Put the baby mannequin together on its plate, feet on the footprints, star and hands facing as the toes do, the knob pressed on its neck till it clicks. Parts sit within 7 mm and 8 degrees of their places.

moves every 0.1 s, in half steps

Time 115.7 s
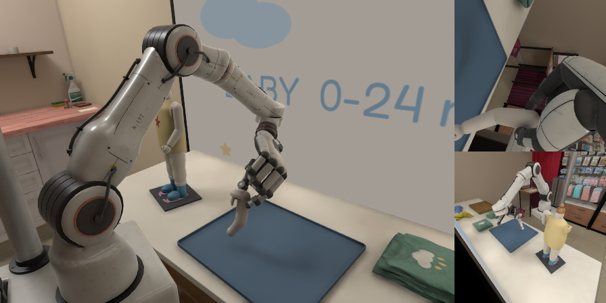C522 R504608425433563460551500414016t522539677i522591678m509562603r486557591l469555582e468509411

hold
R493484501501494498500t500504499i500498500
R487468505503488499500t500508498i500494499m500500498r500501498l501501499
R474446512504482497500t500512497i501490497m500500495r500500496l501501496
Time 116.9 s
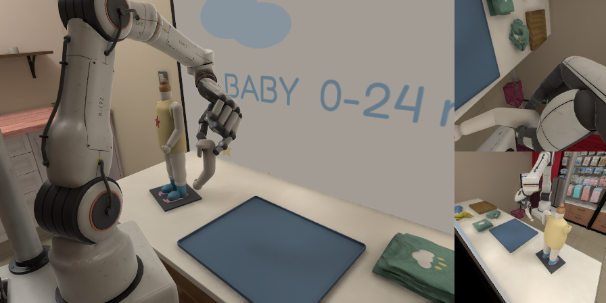C522 R479572439465573441588503452013t522542676i522590678m510563591r486559581l469559573e437489396

R421442549506468501500
R418448551506468501500
R417452553506466501500r499502499
R416456555508466502500
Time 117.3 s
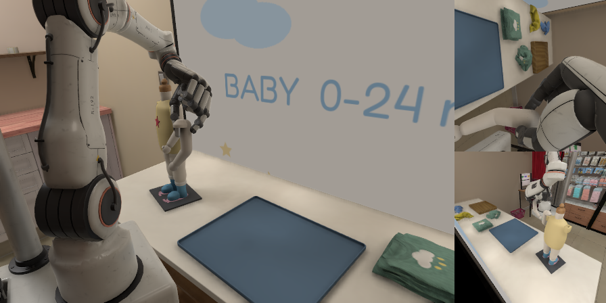C522 R462561450482576438597504477014t522542676i522590678m510564590r486560580l469559572e429488392

R417460558508468502500
R417464562505468503500
R417468562505468503500
R419470563507468503500
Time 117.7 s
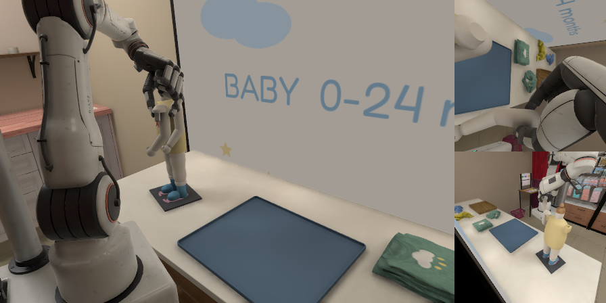C522 R445553464498579439600504503014t522542676i522590678m510564590r485561579l469559572e423488395

R420472566507468503500
R421476571507468503500
R424478574507468503500
R428480576507468503500
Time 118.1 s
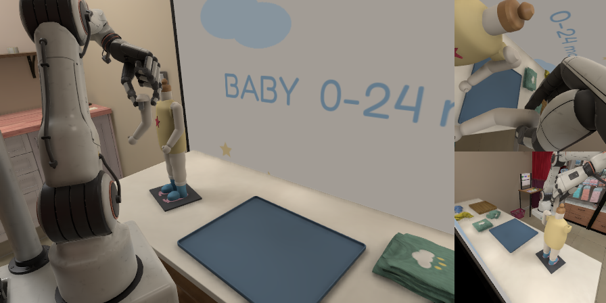C522 R428547479513581443596505528014t522542676i522590678m510564590r485561579l469559572e416492402

R433482579507466503500
R441486585507466503500
R449490588508468506500
R461494594508468506500
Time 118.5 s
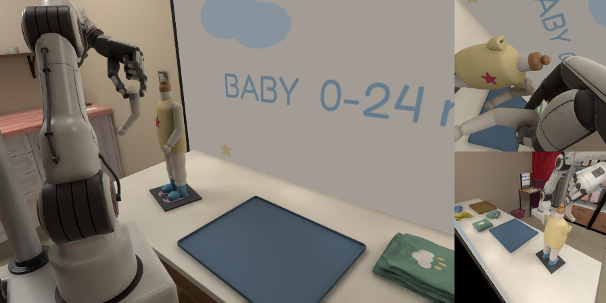C522 R415544498525584451586505551014t522542676i522590678m510564590r485561579l469559572e409498412

R474496601509466504500
R491502602507468503500
R506506603507470503500
R524512603509474504500
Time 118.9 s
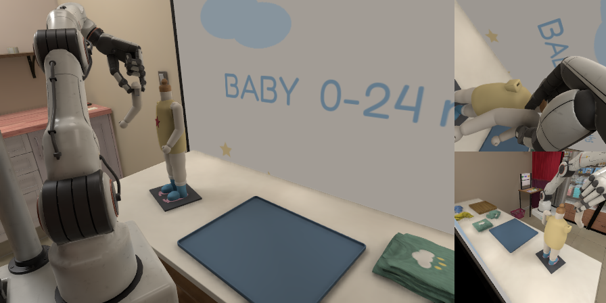C522 R411544520533585460571505570014t522542676i522590678m510564590r485561579l469559572e405509424

R535516599509476504500
R543520585507480503500
R546522571505484503500
R540520546505490503500
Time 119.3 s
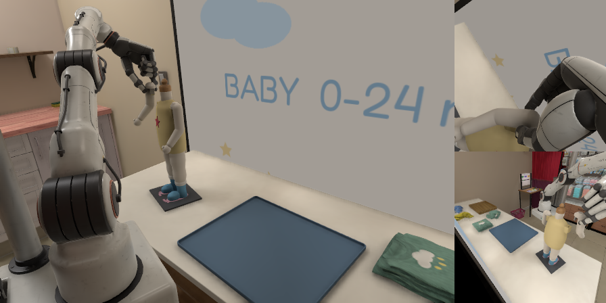C522 R419548539537587468559505580014t522542676i522590678m510564590r485561579l469559572e407520435

R531518524506494501500
R519510507
hold
R504500500502500501500
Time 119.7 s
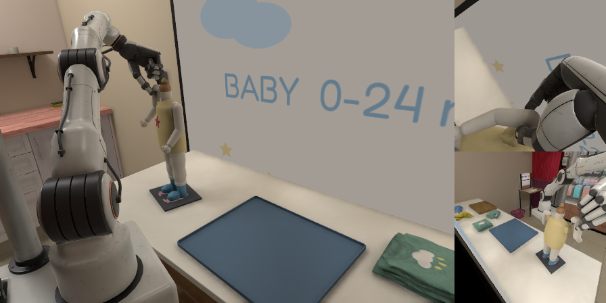C522 R423551542537588471557503582014t522542676i522590678m510564590r485561579l469559572e409518434

hold
hold
hold
hold
R504498497
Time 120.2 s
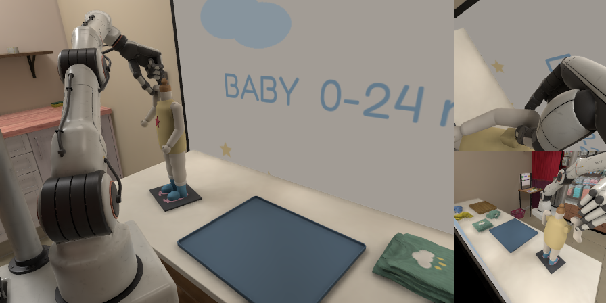C522 R423551542537588471557503582014t522542676i522590678m510564590r485561579l469559572e409518434

hold
hold
hold
R501500494501500498500
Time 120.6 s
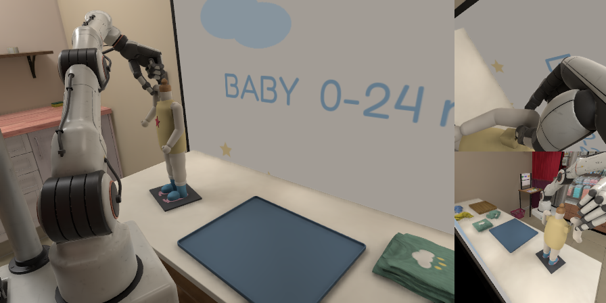C522 R423551543537588471557503582014t522542676i522590678m510564590r485561579l469559572e409518434

R501502489502498496500
R500502487504498497500
R501504485504500497500
R502506487504500497500
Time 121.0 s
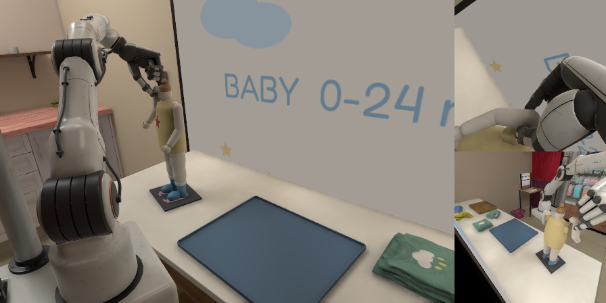C522 R423552541539588473556500583014t522542676i522590678m510564590r485561579l469559572e410513429

R500508491
R501508494
R500510496
R501508498
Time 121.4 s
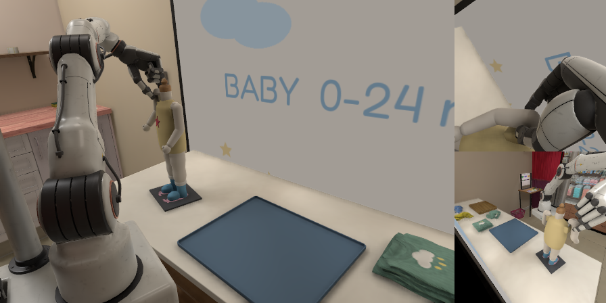C522 R423555540540588473556499583014t522542676i522590678m510564590r485561579l469559572e410510427

R501508498
R502510496t502511498
R500510496
R499508497
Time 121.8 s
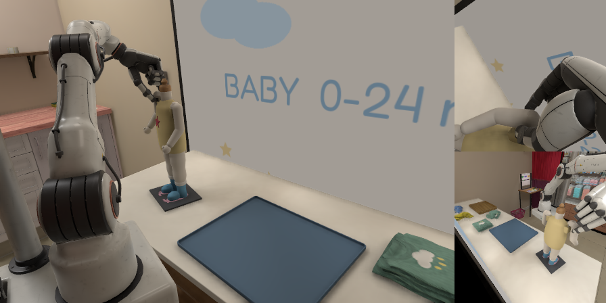C522 R423557540540588473556499583014t522542676i522590678m510564590r485561579l469559572e410510427

R499510497
R502510496
R502510496
R501508498
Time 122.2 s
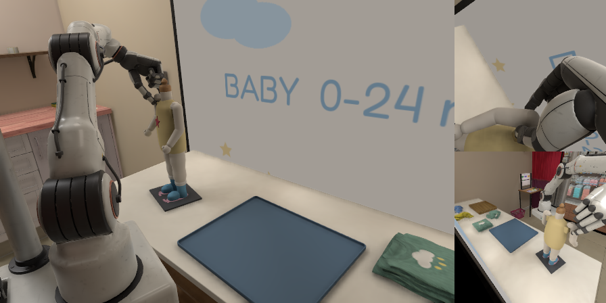C522 R423560540540588473556499583014t522542676i522590678m510564590r485561579l469559572e410510427

R499510497
R499510497
R500508496
R502506496
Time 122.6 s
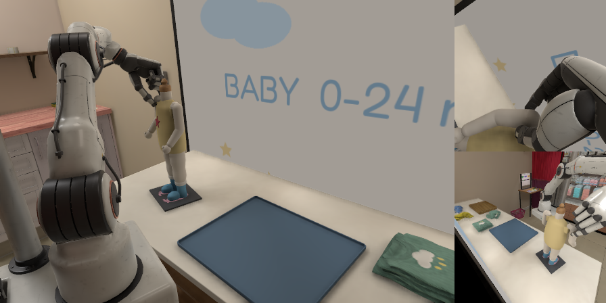C522 R423562540540588473556499583014t522542676i522590678m510564590r485561579l469559572e410510426

R501498498
hold
hold
hold
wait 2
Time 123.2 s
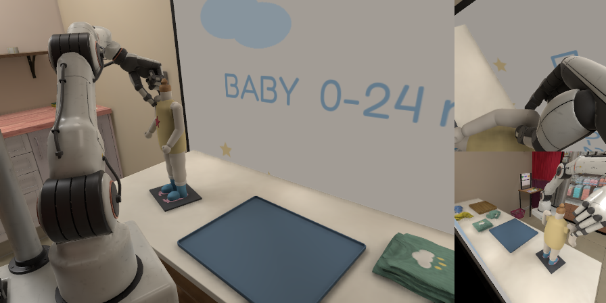C522 R423561540540588473556499583014t522542676i522590678m510564590r485561579l469559572e410510427

R502496496t501507498i500493498
Rt500501500i500499500
Rt500499500i500501500
Rt500499500i501501500
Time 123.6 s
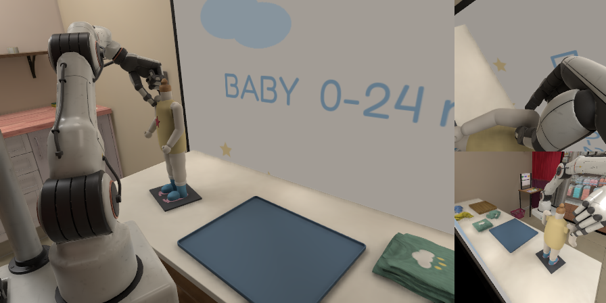C522 R423561540540588473556499583016t522540677i522592678m510564590r485561579l469559572e410510427

Rt500498500i500502500
R499496497t500498500i500502500
R495488502t500493500i500507500m500499505r500498503l501498503
R488478507t500488500i500512500m500498509r501496505l500499505
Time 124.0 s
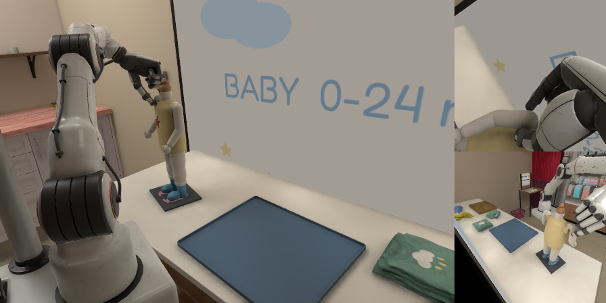C522 R423560540540588473556499583023t522535677i522597678m510563593r485560581l469558574e410510427

R480472510t500484500i500516500m499498510r500497509l501496506
R477468511i500512500m499500509r500499507l501498507
R472466513504498500500m499500506r500500506l501499506
R465468517509496500500m500501504r500500503
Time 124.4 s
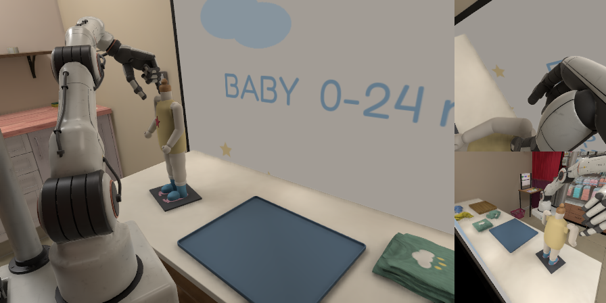C522 R417553544540588476555498583044t522522677i522611678m509562604r486558591l469555582e407516432

R456474517513498502500m500500502r500500503l501500503
R450484516515498501500i499501500r500500503
R458490513515500501500
R470494508511502501500
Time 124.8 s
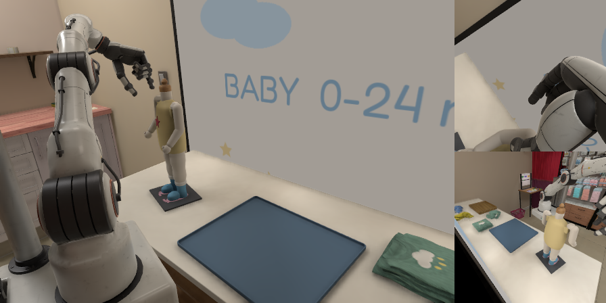C522 R407550548540591485555489583045t522521677i521612678m509562605r486557594l470555585e402520433

R485498504
hold
hold
hold
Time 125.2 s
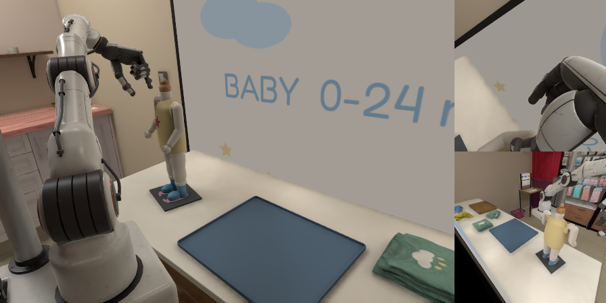C522 R406550549540591486555489582045t522521677i521612678m509562605r486557594l470555585e401522435

hold
hold
hold
hold
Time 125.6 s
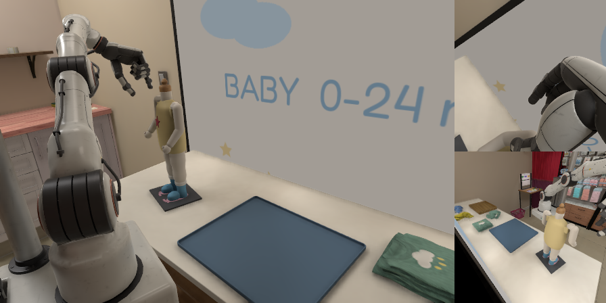C522 R406550549539591486555489582045t522521677i521612678m509562605r486557594l470555585e401522435

hold
hold
hold
hold
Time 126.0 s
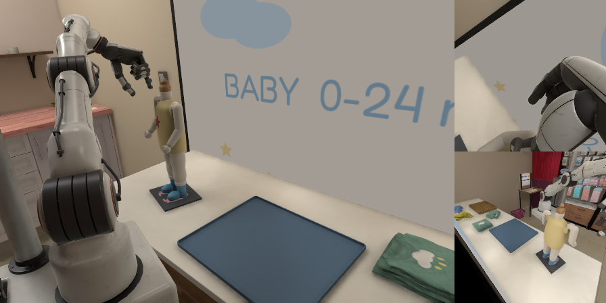C522 R406550549539591486555489582045t522521677i521612678m509562605r486557594l470555585e401522435

done
